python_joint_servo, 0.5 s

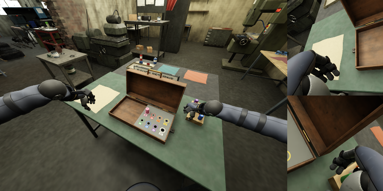R joints 69 69 -87 115 44 -54 58, 523 -295 151, 1 0 -100, 100 5 1, 39, tips 15 20 124, 24 74 125, 6 74 125, -10 41 66, -21 39 59. L joints 83 74 -81 123 61 -69 53, 501 302 274, 0 0 -100, -100 0 0, 34, tips 15 -22 124, 21 -72 125, 4 -71 125, -13 -73 122, -28 -74 109. Torso joints 822. Base. Head 0 42. Camera 133 0 680, 74 0 -67, 0 -100 0
right.servo_j([1.197, 1.201, -1.510, 2.005, 0.774, -0.943, 1.004])
right.gripper.move(0.039)
right.move_thumb(0.015, 0.020, 0.124)
right.move_index(0.024, 0.074, 0.125)
right.move_middle(0.006, 0.074, 0.125)
right.move_ring(-0.010, 0.041, 0.066)
right.move_little(-0.021, 0.039, 0.059)
left.servo_j([1.449, 1.298, -1.408, 2.153, 1.064, -1.211, 0.930])
left.gripper.move(0.034)
left.move_thumb(0.015, -0.022, 0.124)
left.move_index(0.021, -0.072, 0.125)
left.move_middle(0.004, -0.071, 0.125)
left.move_ring(-0.013, -0.073, 0.122)
left.move_little(-0.028, -0.074, 0.109)
torso.move(0.822)
base.move(0.000, 0.000, 0.000)
head.move(0.003, 0.733)

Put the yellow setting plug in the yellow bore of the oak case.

right.servo_j([1.263, 1.248, -1.542, 1.671, 1.119, -0.734, 0.545])
right.move_index(0.024, 0.075, 0.125)
left.servo_j([1.447, 1.297, -1.410, 2.153, 1.061, -1.210, 0.931])
left.move_thumb(0.015, -0.023, 0.124)
head.move(0.005, 0.733)
